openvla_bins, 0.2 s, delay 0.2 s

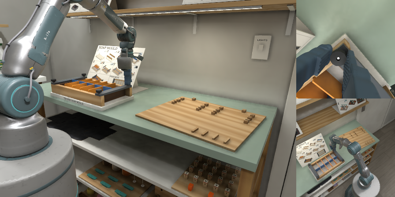R -110 -86 1128, -1 95 30, -5 30 -95, 26. Base. Camera 359, 1 -95 -30

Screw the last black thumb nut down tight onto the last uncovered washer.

125 127 131 127 208 154 0 128 128 128
